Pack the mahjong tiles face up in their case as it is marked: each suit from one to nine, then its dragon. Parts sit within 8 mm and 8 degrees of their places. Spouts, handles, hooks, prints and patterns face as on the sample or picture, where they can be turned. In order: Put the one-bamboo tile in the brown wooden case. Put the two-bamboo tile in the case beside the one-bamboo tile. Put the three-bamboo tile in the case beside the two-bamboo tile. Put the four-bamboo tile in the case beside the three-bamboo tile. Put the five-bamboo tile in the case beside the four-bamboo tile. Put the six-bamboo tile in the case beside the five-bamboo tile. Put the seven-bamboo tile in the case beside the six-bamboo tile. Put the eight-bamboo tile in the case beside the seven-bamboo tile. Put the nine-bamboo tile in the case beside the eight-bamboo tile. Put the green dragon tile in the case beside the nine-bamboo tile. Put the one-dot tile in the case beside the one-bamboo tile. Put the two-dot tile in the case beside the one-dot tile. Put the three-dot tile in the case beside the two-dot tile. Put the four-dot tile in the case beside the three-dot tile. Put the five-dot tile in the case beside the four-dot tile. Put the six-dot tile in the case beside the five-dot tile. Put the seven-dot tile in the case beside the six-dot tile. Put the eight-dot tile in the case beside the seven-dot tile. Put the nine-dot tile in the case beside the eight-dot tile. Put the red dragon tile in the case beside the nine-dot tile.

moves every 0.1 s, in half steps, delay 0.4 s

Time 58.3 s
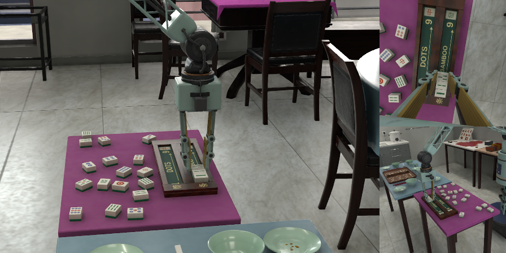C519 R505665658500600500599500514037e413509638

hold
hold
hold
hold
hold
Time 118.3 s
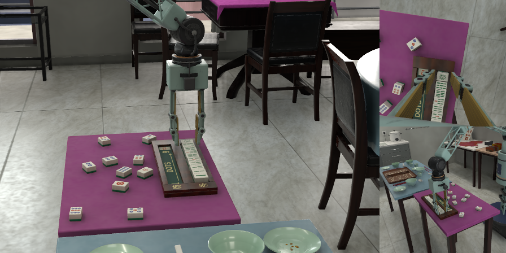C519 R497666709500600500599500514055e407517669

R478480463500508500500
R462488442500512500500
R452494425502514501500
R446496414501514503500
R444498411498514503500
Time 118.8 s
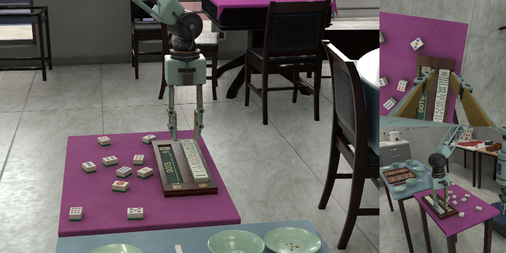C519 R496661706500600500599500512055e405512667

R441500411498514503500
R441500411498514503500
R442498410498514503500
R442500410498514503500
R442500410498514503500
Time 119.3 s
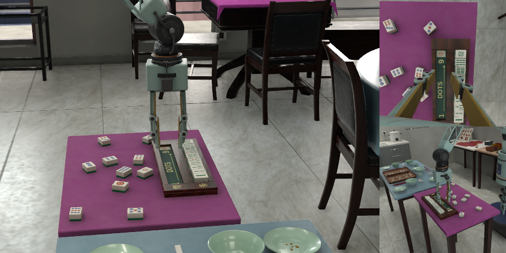C519 R482660685501600501600499499055e401495656

R444500411498516503500
R444500411497516505500
R446502412498514503500
R447506417498512503500
R457514435498512503500
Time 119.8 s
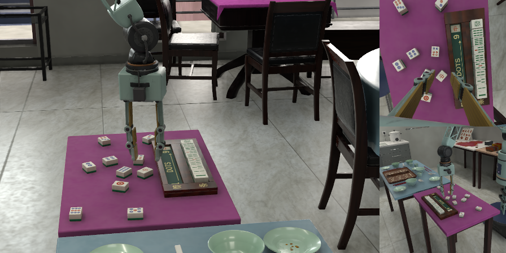C519 R467660661502600501599498486055e397481643

R471520455498510503500
R486520477
R493512491496502502500
hold
hold
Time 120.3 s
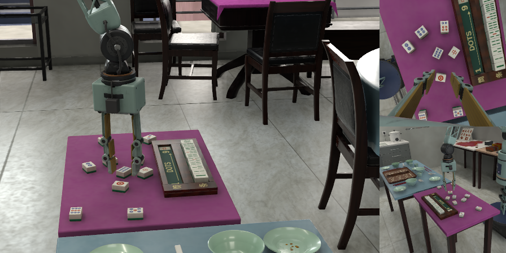C519 R453661640502600501596499474055e395474630

R501500498
hold
hold
hold
R500510500
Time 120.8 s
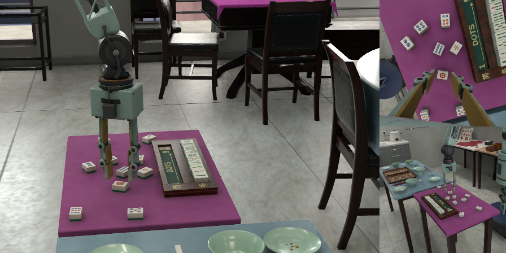C519 R452664638500600500596500472055e396475629

R500520500
R500526500
R500522500500500500460
R500514500500500500460
R500506500500500500460
R500500500500500500460
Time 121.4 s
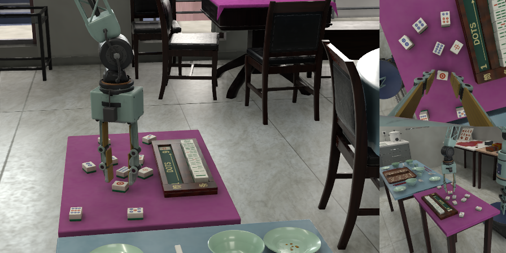C519 R452667638500600500596500472055e397477629

R500500500500500500460
hold
hold
R500490500
R500478500
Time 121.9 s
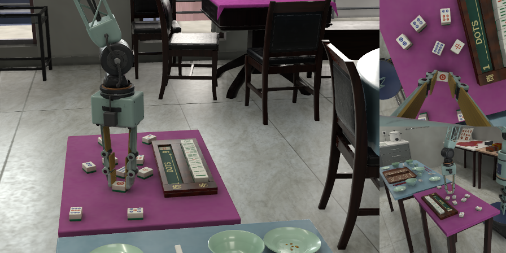C519 R452669638500600500596500472037e399479629

R503464502500498500500
R511458502500496500500
R531462502500488500500
R554472504500480500500
R575488507501476503500
R588496508500474500500
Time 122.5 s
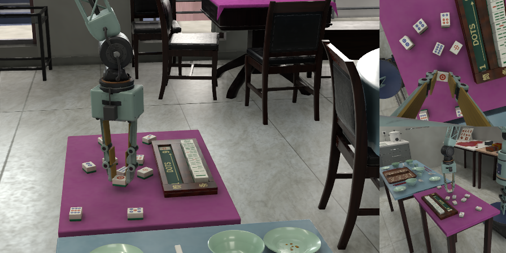C519 R453664638500600500596500473037e397476629

R595500508501474498500
R594502507500474496500
R585504506501474494500
R571506505501476494500
R549512504500482496500
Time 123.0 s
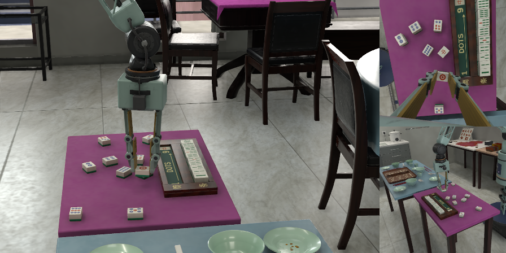C519 R470658640498600500600502493037e399479628

R527516502500490496500
R511516502500496496500
R502508501
R499504502
hold
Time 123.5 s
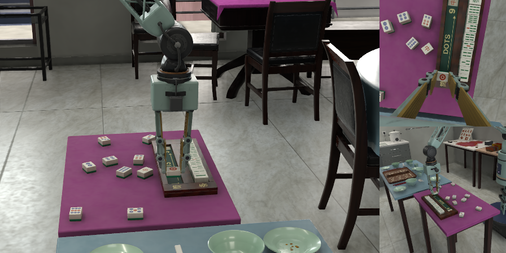C519 R489660641498600500599502513037e407492628

R500500500
hold
R500500500
R500506500
R500512500
R499516497
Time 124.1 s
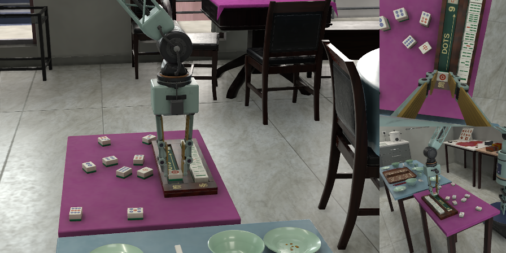C519 R489662642500600500599500514037e408493628

R499514497
R499510497
R501506498
R500504500
hold
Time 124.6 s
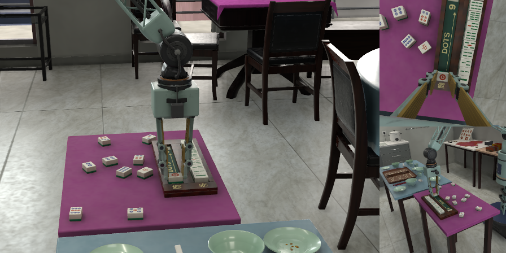C519 R489665641500600500599500514037e409495628

hold
R500500500500500500517
hold
hold
hold
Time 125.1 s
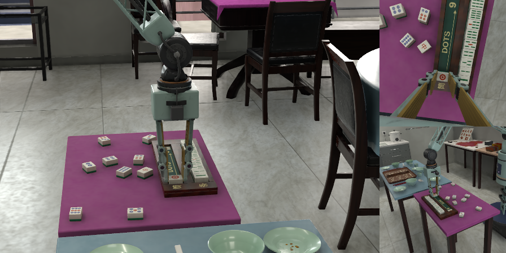C519 R489666641500600500599500514037e409496628

hold
hold
hold
R500492500
R500484500
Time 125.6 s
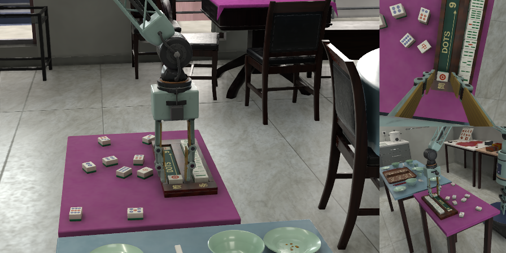C519 R489666641500600500599500514055e409495628

R493476503500506500500
R483474509500514500500
R461478519500524500500
R439486529500536500500
R422496537500542500500
R412496543499544502500
R408498545501546503500
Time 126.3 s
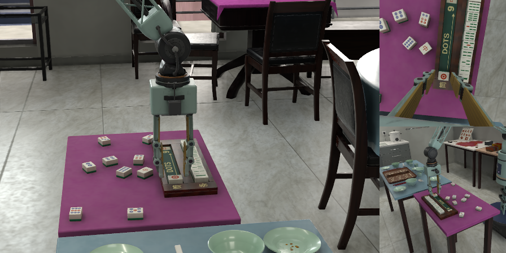C519 R488661642500600500600500509055e407492629

R406500544501546503500
R407500542500544504500
R406500544500544504500
R409500543501544505500
R406500544502544504500
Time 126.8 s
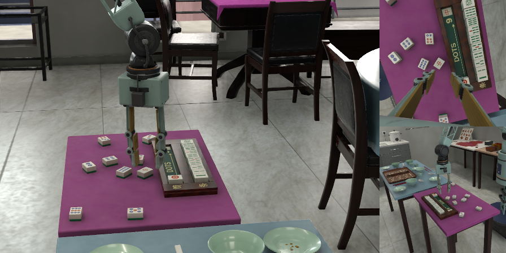C519 R467660652502600500596498471055e398480636

R410504542501546503500
R415504540500544504500
R434514533501538505500
R454520522502530504500
R475518511502518504500
